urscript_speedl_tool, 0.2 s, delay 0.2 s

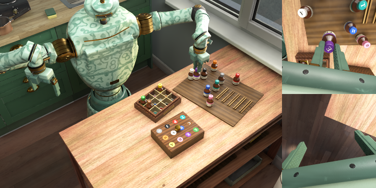R -457 907 946, 0 100 1, 94 0 -34, 110. L 262 1065 1244, 0 100 0, 52 0 -85, 21. Base. Camera 1237, -3 71 71, 100 4 0

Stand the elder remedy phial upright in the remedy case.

speedl(in_tool([0.000, 0.000, 0.000, 0.00, 0.00, 0.00]), a=5) # right
rq_move(0) # right
speedl(in_tool([-0.221, -0.066, -0.002, 0.01, 0.01, -0.23]), a=5) # left
rq_move(228) # left
set_base([0.000, 0.000, 0.00])
